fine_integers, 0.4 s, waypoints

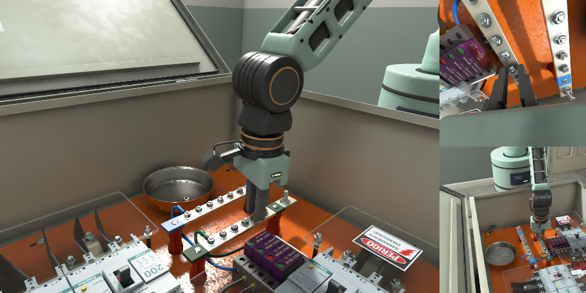R 717 -59 695, 0 0 -100, -26 -96 0, 15. Camera 1042 218 1005, -61 -69 -39, -76 65 2
71732,-5942,69544,-31135,4177,-56,1533

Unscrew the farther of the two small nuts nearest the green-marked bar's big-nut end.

71748,-5987,69702,-25309,18644,-39,1533
